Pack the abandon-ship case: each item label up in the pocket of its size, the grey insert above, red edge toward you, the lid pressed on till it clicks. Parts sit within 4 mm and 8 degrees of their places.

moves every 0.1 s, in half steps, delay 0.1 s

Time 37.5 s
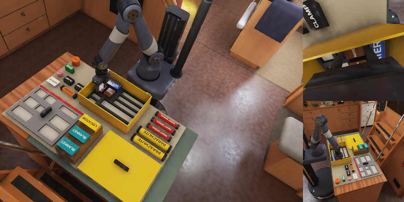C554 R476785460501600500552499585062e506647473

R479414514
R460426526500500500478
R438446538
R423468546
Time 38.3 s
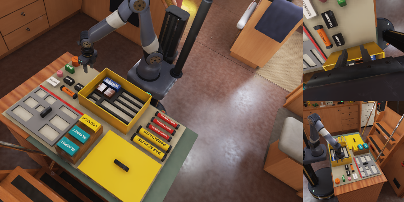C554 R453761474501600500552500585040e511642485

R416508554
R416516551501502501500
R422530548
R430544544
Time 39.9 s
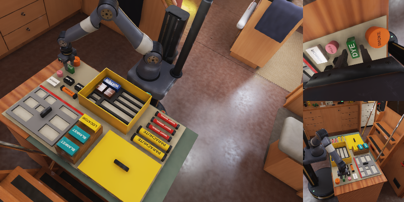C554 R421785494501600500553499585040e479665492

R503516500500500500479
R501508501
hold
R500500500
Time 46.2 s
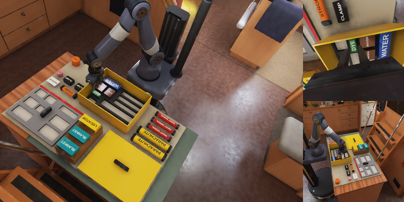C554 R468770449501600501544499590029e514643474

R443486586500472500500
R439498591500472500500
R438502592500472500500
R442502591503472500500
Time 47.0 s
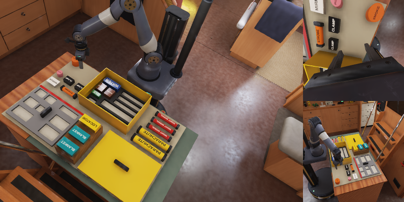C554 R443764488501600500500500600067e503646490

R443530586500472500500
R451546575501474501500
R462556560501476501500
R476552535501482501500
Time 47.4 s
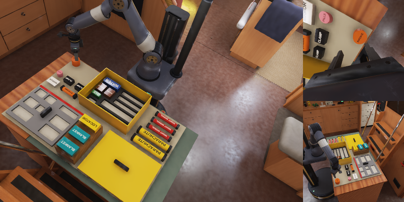C554 R432769505501600499481501598067e491654499

R491538513501488501500
R497520503501494501500
R501506501
hold
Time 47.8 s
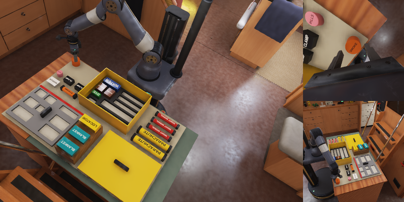C554 R427779512501600500469500595067e485660502

hold
R500512497
R500526497
R500534497
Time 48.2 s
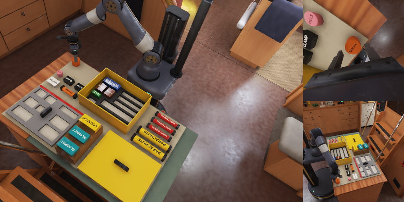C554 R427780512501600500469500595067e484661502

R501532499
R503526500
R503516500500500500479
R501508499
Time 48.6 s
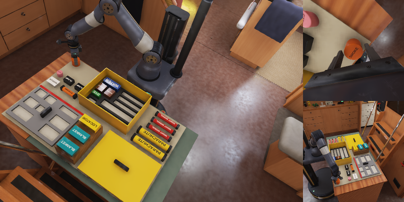C554 R427787512501600500469500595067e481664502

R500504500
hold
hold
hold
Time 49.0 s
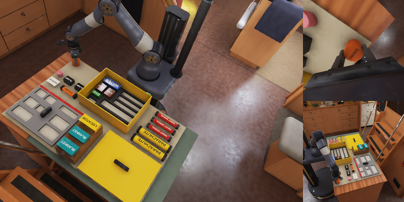C554 R427789512501600500469500595053e480665502

hold
R501480499
R504456493
R513434474
R523426454
R532428435
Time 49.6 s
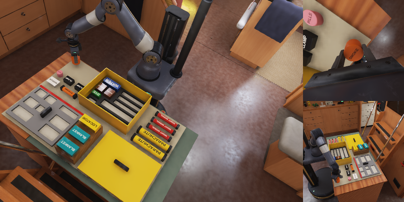C554 R428781509501600500469500595053e485660500

R536436425
R539446419
R540452417
R541456416
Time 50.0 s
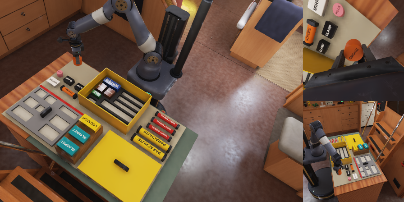C554 R435766493501600501469500595053e497650492

R541460413
R544466410
R544470410
R542476409
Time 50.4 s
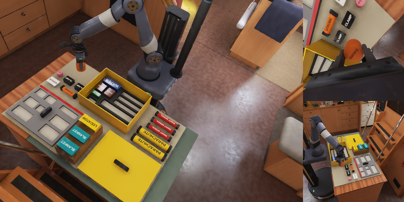C554 R443759477501600501469499595053e507644484

R542480409
R544488407
R544498407
R541516413
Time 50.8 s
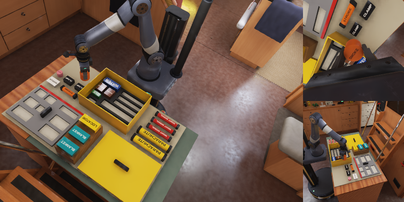C554 R454754454501600501469499595053e514642478

R536534422
R526556445
R514576467497500500500
R504586487
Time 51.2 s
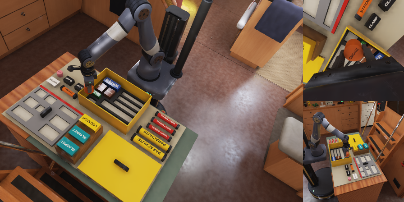C554 R461759438501600501469499595053e513644469

R501582499
R501562501
R501542501
R500518503
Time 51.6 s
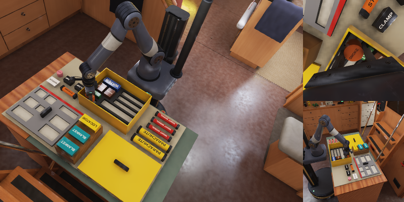C554 R462778435501600500469500595053e503651462

hold
hold
hold
R500500500
R500504500
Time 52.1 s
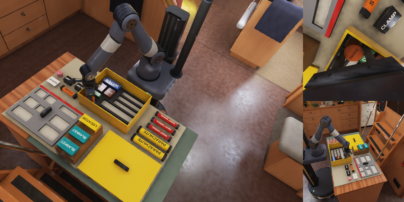C554 R462781436501600500469500595053e502652462

R501508501
R501510501
R501510501
R500510500
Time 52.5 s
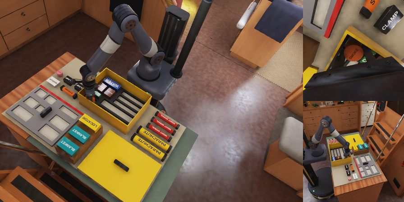C554 R462783436501600500469500595053e501653461

R500510500
R501510501
R501510501
R501510501
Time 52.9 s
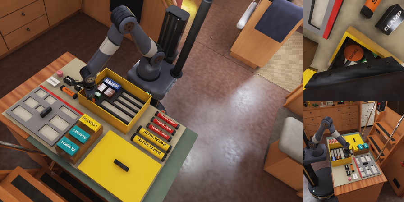C554 R462785436501600500469500595053e499655460

R500506500
hold
hold
hold
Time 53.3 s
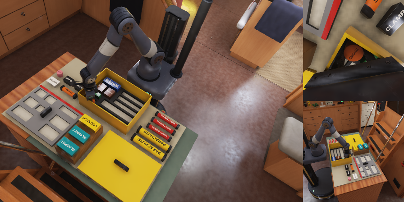C554 R462787435501600500469500595053e498656459

R501500501500500500510
R501500501500500500505
hold
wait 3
R500478500
